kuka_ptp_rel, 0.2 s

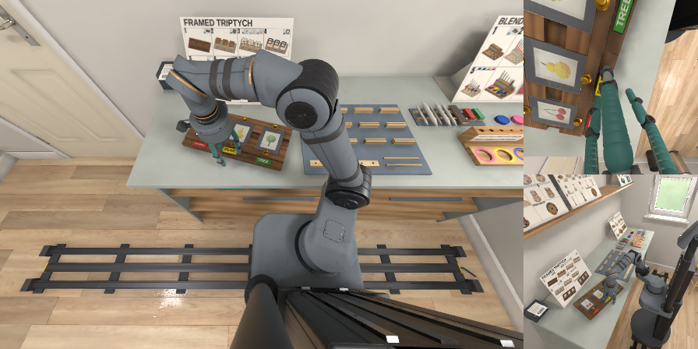R joints 22 -94 29 76 -34 93 91, 358 305 44, 9 -6 -99, -71 -71 -2, 65. Torso joints 549. Base. Camera 4 171 564, 47 1 -89, 3 -100 0

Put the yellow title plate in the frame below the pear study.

PTP_REL {A1 0.62, A2 -0.53, A3 0.67, A4 0.53, A5 0.60, A6 -1.55, A7 0.68}
GRIP(59.1)
